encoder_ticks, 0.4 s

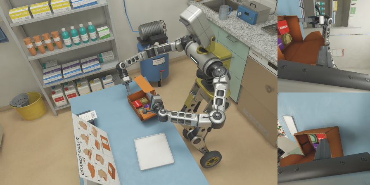R joints 71 29 -64 60 105 -78 -160, 569 -106 87, -1 66 -75, 5 -75 -66, 0. L joints 63 55 -69 92 -15 51 -16, 479 98 213, 7 -100 -1, -26 -2 97, 0. Torso joints 398. Base. Camera 758 1111 1165, -16 -73 -66, -95 30 -11
2856,2380,1321,2729,3244,1155,232,0,2768,2671,1261,3099,1877,2632,1871,0,398,0,0,2048

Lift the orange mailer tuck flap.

2847,2370,1314,2720,3238,1163,230,5,2758,2678,1271,3120,1870,2625,1843,0,398,0,0,2048
